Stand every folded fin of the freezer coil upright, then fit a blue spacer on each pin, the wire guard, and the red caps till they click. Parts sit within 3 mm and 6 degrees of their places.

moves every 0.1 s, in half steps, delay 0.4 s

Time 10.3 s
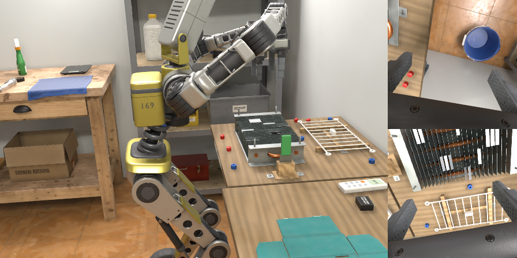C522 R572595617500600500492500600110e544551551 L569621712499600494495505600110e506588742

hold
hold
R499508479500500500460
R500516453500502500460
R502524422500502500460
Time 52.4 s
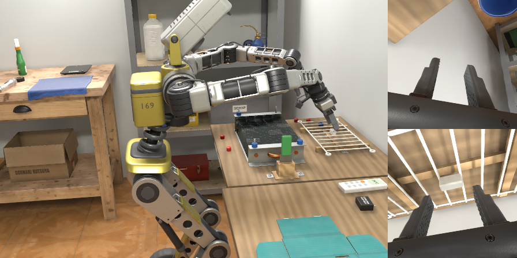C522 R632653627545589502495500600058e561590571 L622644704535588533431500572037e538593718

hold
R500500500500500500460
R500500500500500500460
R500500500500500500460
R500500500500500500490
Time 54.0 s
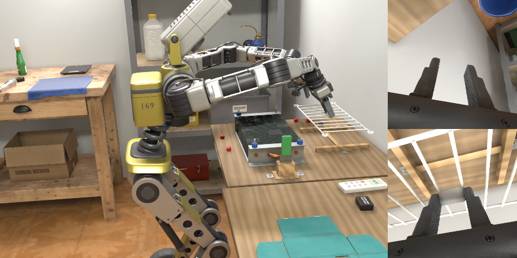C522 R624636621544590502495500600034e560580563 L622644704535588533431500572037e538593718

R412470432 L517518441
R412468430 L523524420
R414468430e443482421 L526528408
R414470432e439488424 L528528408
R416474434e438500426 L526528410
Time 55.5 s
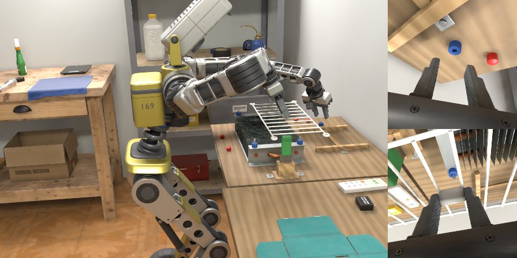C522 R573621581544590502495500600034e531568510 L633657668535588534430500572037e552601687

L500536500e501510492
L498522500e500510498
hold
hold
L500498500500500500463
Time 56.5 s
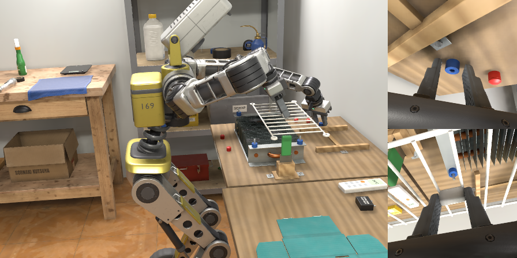C522 R574621581544590502495500600034e531567510 L632665668535588534431500572019e552605685

L494454501
L480430502
L464420501500502500500
L458434502500512500500
L458458500500522502500
L450472500500530502500e472474568
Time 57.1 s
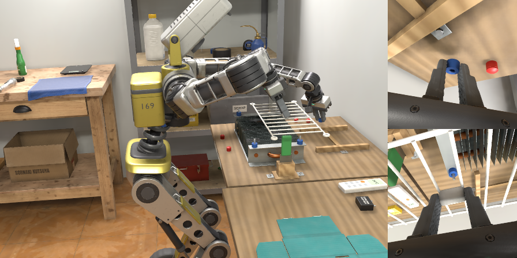C522 R574621581544590502495500600034e531567510 L631659668535588534431500572018e552602687

L438474498500536500500
L426478501500538500500
L418480501500536502500
L414478498500536502500
L412478498500538502500e450484560
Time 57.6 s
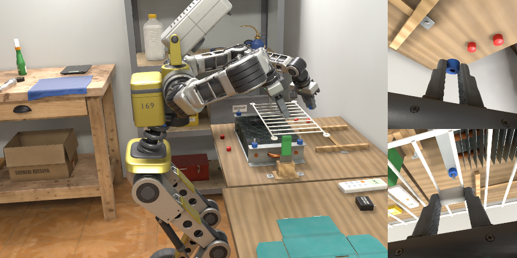C522 R574621581544590502495500600034e531567510 L619645668541587527445500584018e547593702

L412480500500538502500
L416482500500534502500
L436486498500528502500
L458492498500520500500
L478504498
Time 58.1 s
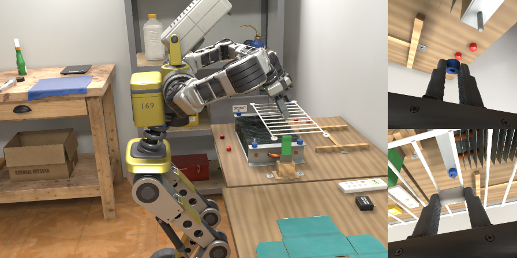C522 R573622581544590502495500600034e531567510 L596639668547587511477500597018e535590722

L492514499
L498514500500500502500
hold
hold
hold
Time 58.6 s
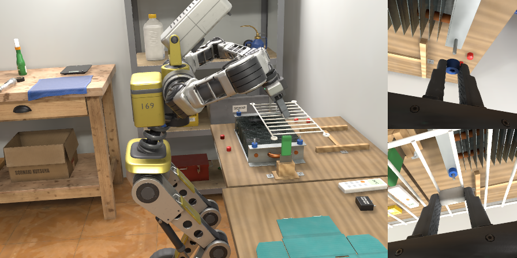C522 R573621581544590502495500600034e531567510 L584637668548587502495500600018e525589731

L500506502
L500516502
L500526500
L500532500
L500536500
L500532500500500500519
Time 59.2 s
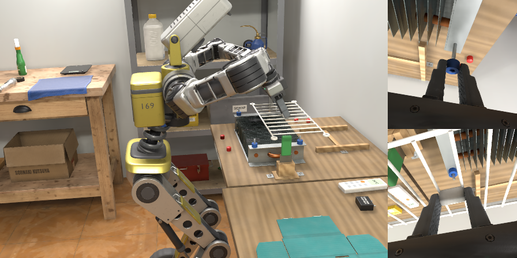C522 R573621581544590502495500600034e531567510 L583639668548588502495500600018e525590731

L500518500
L500506500
hold
L500496500
L500476500
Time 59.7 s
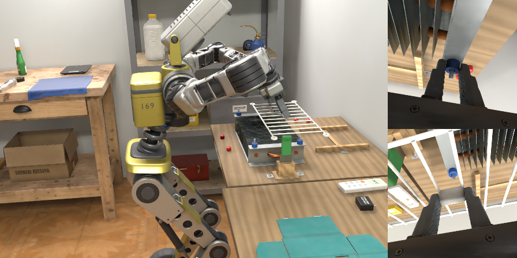C522 R573621581544590502495500600034e531567510 L583647668547588502495500600035e526594731

R498498504 L500454502e496476502
R494500522 L501444506e491472505
R490500545 L507446515500500504500e492470501
R487500577 L511466529499500516500e494484501
R481500599 L514488541499500528500e498490500
R478502608 L517504552499500536500e504498496
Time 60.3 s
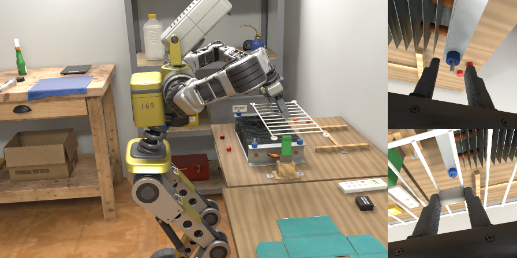C522 R573621581544590502495500600034e531567511 L583643668548588502496500600037e525592731

R478502608 L521504558499500538500
R478504606 L523504560499500538500
R481512601 L523506560499500536500
R488542569 L518504550499500530500
R495568536e521518552 L513502535500500522500
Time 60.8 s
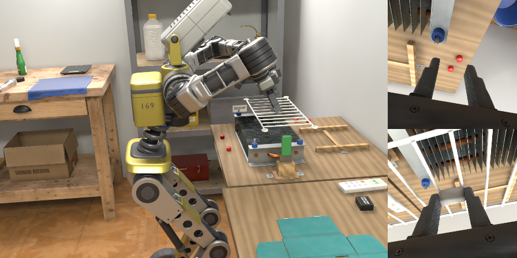C522 R569622602544590502496500600034e542559531 L587635677531595502495500600037e524588731

R497562512 L507500517
R498538502 L501500506500500502500
R498516500
R500504498
hold
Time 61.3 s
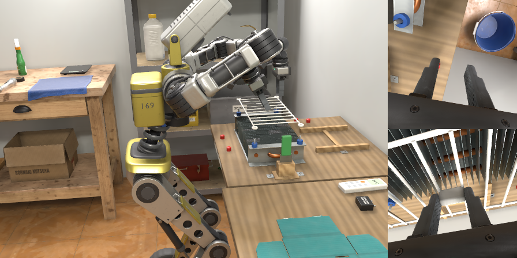C522 R565631624544590502496500600034e550558555 L592636690501600500496500600037e529589727

hold
R500504500
R500512498
R500518498
R500518500
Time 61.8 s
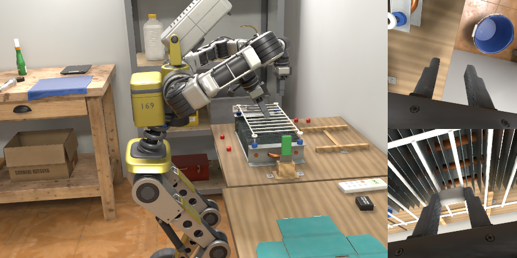C522 R565636624544590502495500600034e551560557 L592636691500600500496500600037e530589727

R500518502
R500518500500500500519
R500512498
hold
hold
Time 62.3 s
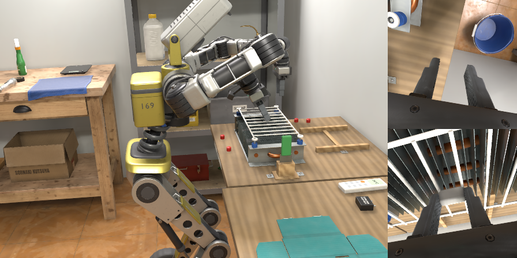C522 R565640624544590502495500600034e552562557 L592636691500600500496500600037e530589727

R498496502 L502502498
R494482503 L514508495
R487468507 L529518491500500498500
R473472514499500506500 L550532484501498494500
R454484524499500514483 L566542478501500492500
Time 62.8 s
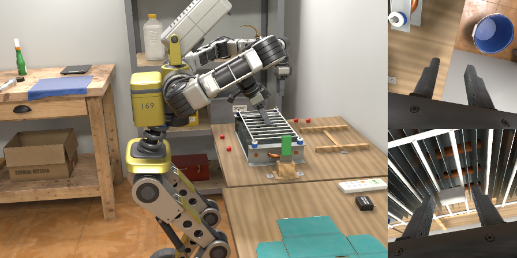C522 R565642624544590502495500600053e553563558 L592636691500600500496500600037e530589727

R430496538498500522500 L577546475501500492500
R411504548500500526500 L577548473501500492500e548518438
R401508551499500528500 L577546473501500492500e544520432
R401510551499500528500 L572544476501500492500e540524429
R410518546499500530500 L552540483501500494500e527522446
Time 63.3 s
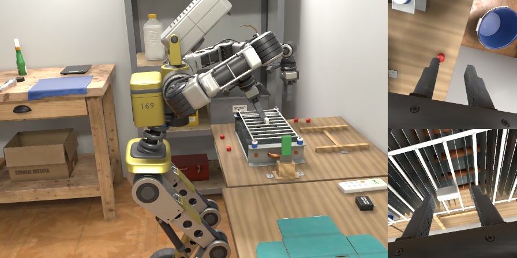C522 R559637627540592502495500600048e552561560 L602643688503600500496500600037e536591720

R422530539499500530500 L529530491e515516467
R437556533500500524500 L512516497e505506486
R452576526501500516500e506544547
R471574513499500510500e505536535
R488556505499500506500 L500500500
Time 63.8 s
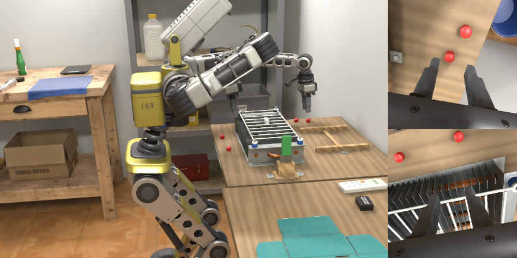C522 R534639640515599501495500600036e553564576 L620655681509600500496500600037e547597703

R498530502
hold
R500500500
hold
R500502500 L500502500
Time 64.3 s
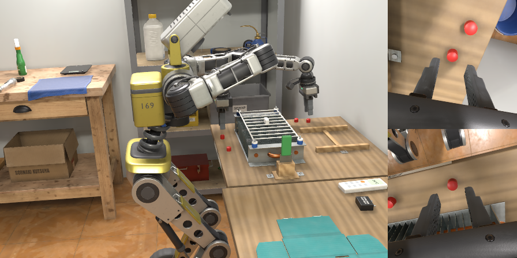C522 R523656645501600500496501600036e554575586 L622657681510600500495500600037e548598701

R500516498 L500518500
R502534498500500502500 L500534500
R502540500 L500540500
R500536500 L500536500
R500522500 L500522500
hold
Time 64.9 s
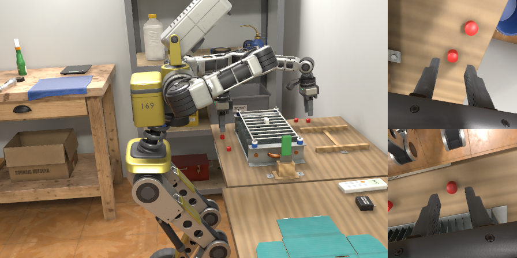C522 R523658645501600500496500600036e555576587 L622658681510600500495500600037e548599701

hold
R500500500500500500464 L500500500500500500463
hold
hold
hold
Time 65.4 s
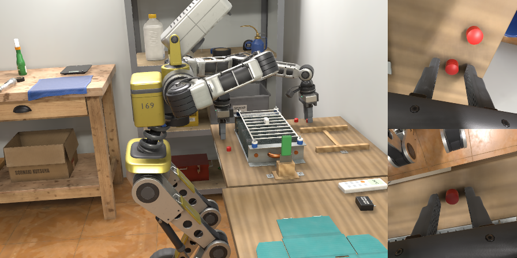C522 R523666645500600500496500600036e555580588 L622666681510600500495500600037e548603701

hold
hold
R500496500 L500498500
R500478498 L498482500
R503456494 L496460498
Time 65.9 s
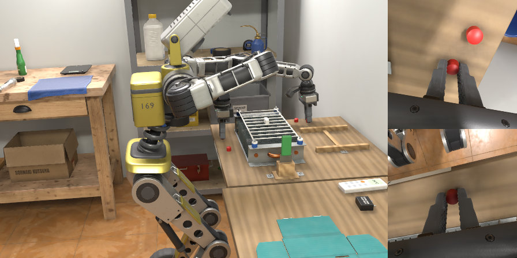C522 R523666645500600500496500600017e555580588 L622666681510600500495500600017e548603700

R505428484 L484434495
R511412469 L469418489
R519418445 L447420481e476454548
R527434424500500500500 L428436475e467460555
R532456411 L416454472e463470555
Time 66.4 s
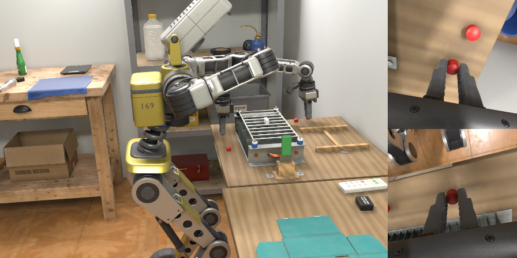C522 R524659644500600500496500600017e555578586 L621660681510600501495500600017e548601701

R535474403 L408466470
R535484399e486494382 L407470468
R537490397 L408472470
R537490399 L422478473
R537490397 L440486479
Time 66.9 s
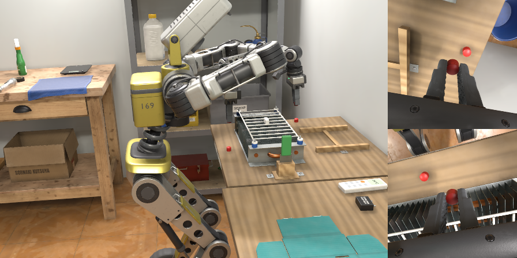C522 R530641626500600501495499600017e556568564 L604642675511599501495500600017e540590714

R537490397 L465500487
R535492399e439526392 L488512495
R532492411e438520412 L498514500
R527494426 L500506500
R516506455
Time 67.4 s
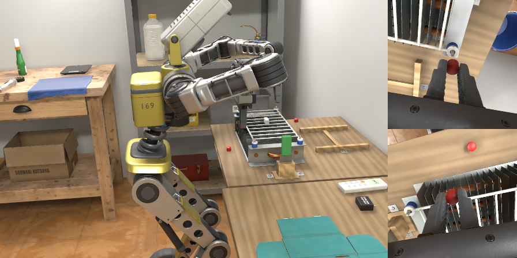C522 R540638599500600501496499600017e549571531 L584636668510599501496500600017e533587723

R508516483
hold
R502504502
hold
hold
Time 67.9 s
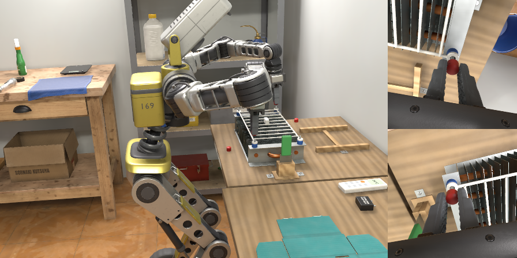C522 R547637580500600500496500600017e535577509 L583638668510600500495500600017e533588724

R500508500 L500508500
R500516500 L500516500
R500522500 L500522500
R500522500500500500510 L500522500500500500510
R498514500 L500514500
hold
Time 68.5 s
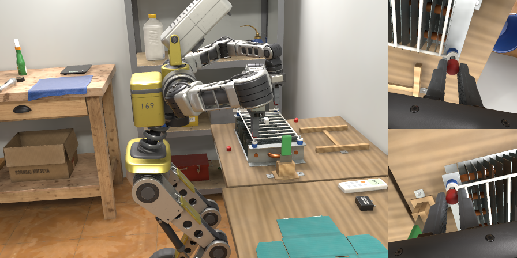C522 R547639580500600500496500600017e535578509 L583639668510600500495500600017e533588724

L500500500
R500498500
R502490500 L500492500500500504500
R502482500 L500482500499500510500
R500482500 L500480500501500514500
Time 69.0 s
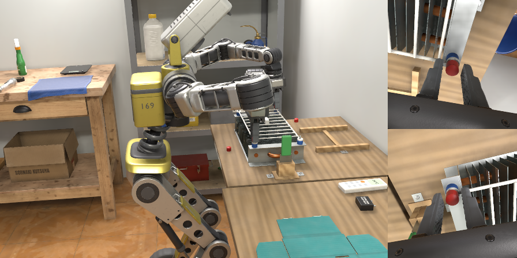C522 R547643580500600500496500600027e536580509 L583643668510600500495500600027e533590724

R500486500 L500484500501500512500
L500492500499500508500e505490492
R500496500
hold
R500500500500500500473 L500500500500500500473
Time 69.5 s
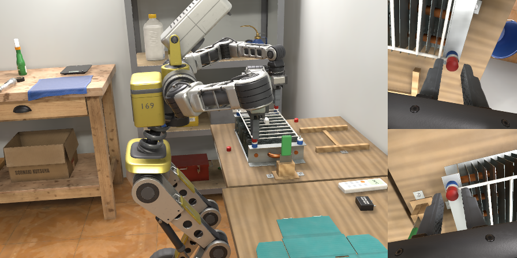C522 R547640580500600500496500600027e536579509 L583640668502600501495500600027e534589722

hold
hold
hold
R500502500 L500502500
R500508500 L500510500
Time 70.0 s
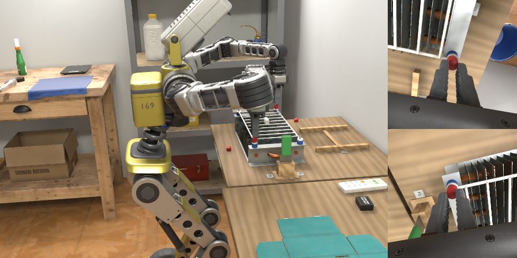C522 R547639580500600500496500600000e536579509 L583639668500600500495500600000e535588721

R500516500 L500520500
R500520500 L500526500
R500526500 L500536500
R500526500 L500538500
L500536500
hold
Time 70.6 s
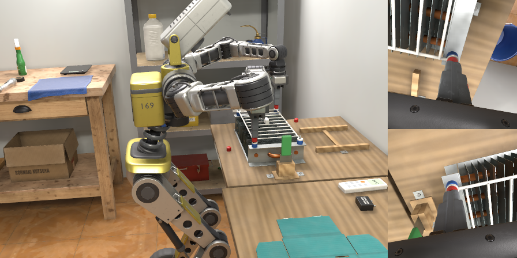C522 R547640580501600500496500600000e536579509 L583640668501600500495500600000e535588721

hold
R500502500 L500514500
R495480506e497482506 L500490500
R483462531 L506462505
R467458557500500500537 L513444509500500498537
R457488576 L536478521
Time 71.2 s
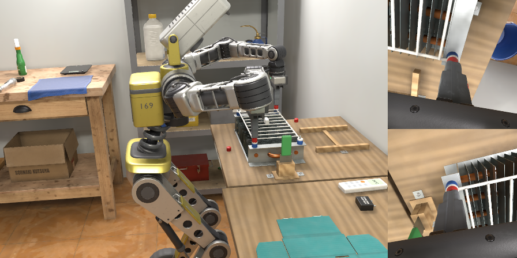C522 R547640580501600500496500600000e536580509 L583640668501600500495500600000e535589721

R450520588e560466598 L557528535
R448536592e558474614 L570556544
R446544590e553486621 L574564547
R455562578e546506617 L576566545
R464578561 L572568545
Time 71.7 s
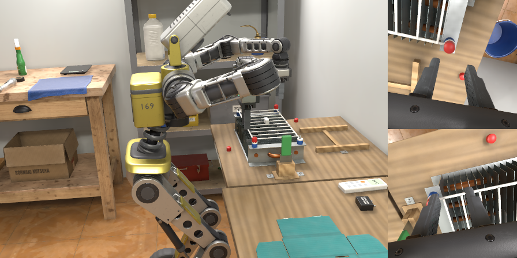C522 R539635593500600500496500600037e542572519 L589635671500600500495500600037e536586720

R481574536 L549562531
R493560513 L525552514
R498534502 L510530503
L502510502
hold
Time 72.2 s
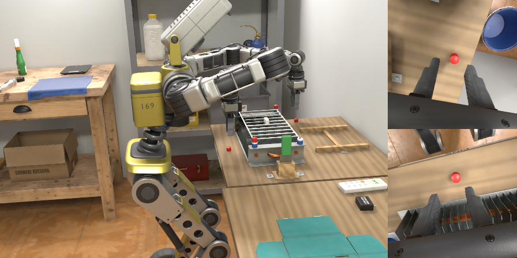C522 R527651613500600499495501600037e556570550 L608652683500600500495500600037e541594713

hold
R502518500 L502518500e502502498
R502536500 L500536500e502508498
R500542500 L500544500
R500536498 L500538500
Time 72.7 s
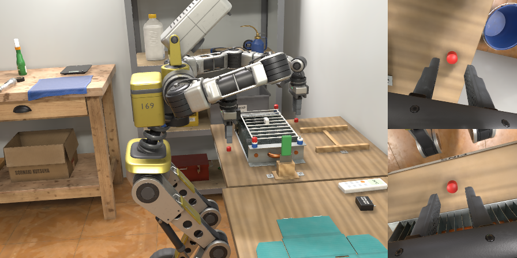C522 R527657614500600500496500600037e558575555 L609657684500600500495500600037e543598712

R500522500 L500522500
hold
R500502500
R500500500500500498463 L500500500500500500463
hold
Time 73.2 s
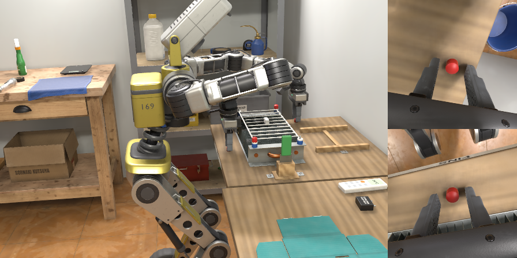C522 R527665614500600500496500600037e559580557 L609665684500600500495500600037e543601711

hold
hold
R500496500 L500496500
R500476500 L500478500
R502452498e489464485 L498452500
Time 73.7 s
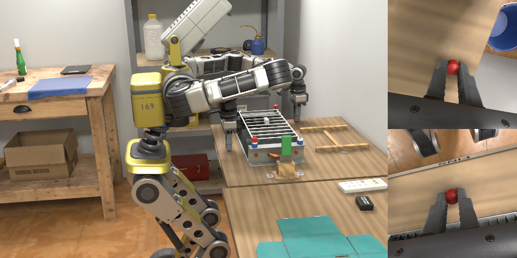C522 R527666614501600500495500600017e560580557 L609666684500600500495500600017e543601711

R509422493 L490422497
R519404488 L478404494
R540406477500500502500 L455406488
R563418466 L431422482
R582442455 L412446476e460468547
R593466450 L400470473
